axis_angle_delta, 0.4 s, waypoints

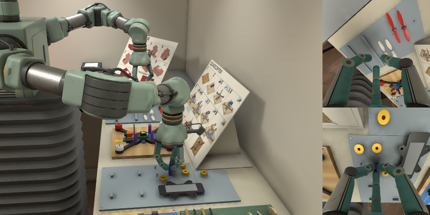R 508 -234 35, 0 0 -100, -48 -88 0, 7, tips 0 -12 146, 9 5 146, -10 6 146. L 448 303 131, 0 0 -100, 100 -5 0, 25, tips 0 21 147, 18 -10 147, -18 -10 146. Base. Camera 364 -1097 572, 12 92 -37, 99 -12 2

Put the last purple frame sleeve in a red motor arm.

right position: -5.2 14.0 5.5; rotation: 0.74 -0.64 0.20 0.1; gripper: 0.0; thumb: 0.0 0.9 -0.4; index: -1.3 -0.6 -0.7; middle: 1.3 -0.7 -0.8
left position: 0.0 0.1 0.0; gripper: 2.6; thumb: 0.0 0.0 0.0; index: 0.0 0.0 -0.1; middle: 0.0 0.0 0.0
base: 0.0 0.0 0.0
